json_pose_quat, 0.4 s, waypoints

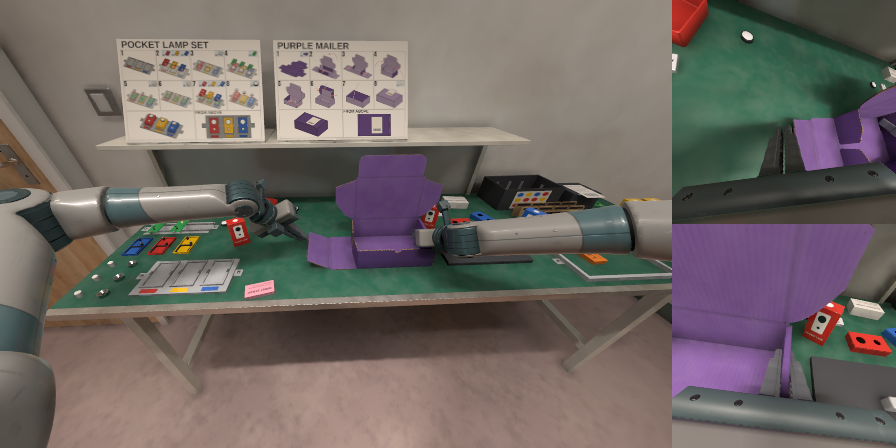R 791 -142 25, 79 20 -58, 24 -97 0, 9. L 689 241 41, 54 -31 -78, 21 -85 48, 4. Base. Camera 139 19 493, 81 16 -57, 19 -98 0
{"right": {"position": [0.791, -0.142, 0.025], "rotation": [0.056, -0.882, -0.107, -0.456], "gripper": 0.009}, "left": {"position": [0.689, 0.241, 0.041], "rotation": [0.214, 0.928, 0.173, 0.249], "gripper": 0.004}, "base": [0.000, 0.000, 0.000]}

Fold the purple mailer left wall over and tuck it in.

{"right": {"position": [0.791, -0.144, 0.015], "rotation": [0.059, -0.870, -0.102, -0.479], "gripper": 0.008}, "left": {"position": [0.713, 0.175, 0.051], "rotation": [0.239, 0.917, 0.179, 0.263], "gripper": 0.007}, "base": [0.000, 0.000, 0.002]}
